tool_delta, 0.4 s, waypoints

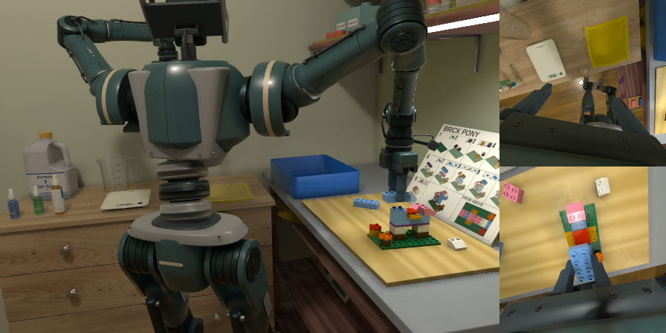R 373 326 1008, -1 100 0, 12 0 -99, 30. L -282 63 1444, 0 100 0, 95 0 -32, 110. Base. Camera 465, -1 23 97, 100 4 0

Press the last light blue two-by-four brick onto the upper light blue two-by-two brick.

R501504510500500501470 L500500500 B500500500
